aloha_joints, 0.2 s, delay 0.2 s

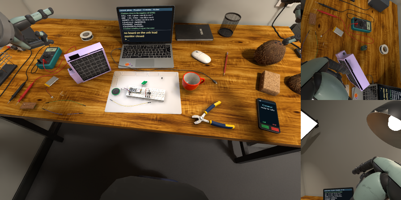R joints 42 100 -28 111 17 26 125, 539 -248 325, 13 94 -32, 90 2 43, 61, tips 13 -11 103, 13 89 104, 5 37 62. L joints 25 109 9 133 -125 77 -3, 509 317 300, 90 -36 -25, 1 -55 83, 61, tips 13 11 103, 13 -89 104, 5 -37 62. Torso joints 150. Camera 201 10 494, 51 9 -85, 12 -99 -3
[0.437, 1.904, 0.149, 2.319, -2.180, 1.344, -0.049, 0.75, 0.013, 0.011, 0.103, 0.013, -0.089, 0.104, 0.005, -0.037, 0.062, 0.731, 1.743, -0.495, 1.941, 0.300, 0.451, 2.184, 0.75, 0.013, -0.011, 0.103, 0.013, 0.089, 0.104, 0.005, 0.037, 0.062, 0.150]

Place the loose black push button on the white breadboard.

[0.850, 1.645, -0.350, 2.192, -1.914, 1.072, 0.765, 0.75, 0.013, 0.010, 0.103, 0.014, -0.089, 0.104, 0.005, -0.036, 0.062, 0.726, 1.742, -0.491, 1.942, 0.299, 0.450, 2.183, 0.75, 0.013, -0.010, 0.103, 0.014, 0.089, 0.104, 0.005, 0.037, 0.062, 0.150]
